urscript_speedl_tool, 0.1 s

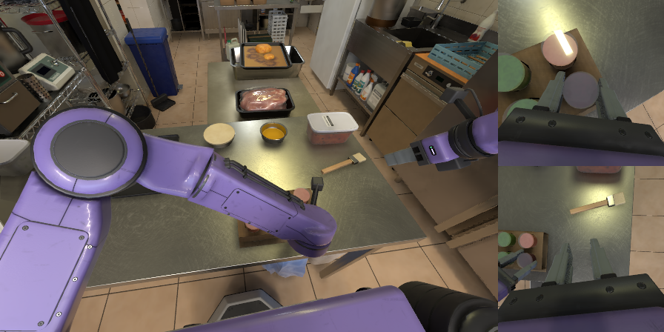R 361 341 306, -17 86 47, 94 0 34, 30. L 172 511 239, 29 80 53, 88 0 -48, 49. Base. Head -10 51. Camera 575, 0 77 63, 100 0 0

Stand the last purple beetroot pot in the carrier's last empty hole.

speedl(in_tool([0.000, 0.000, 0.000, 0.00, 0.00, 0.00]), a=5) # right
rq_move(173) # right
speedl(in_tool([0.000, 0.000, 0.000, 0.00, 0.00, 0.00]), a=5) # left
rq_move(80) # left
set_base([0.000, 0.000, 0.00])
set_head([0.00, 0.00])
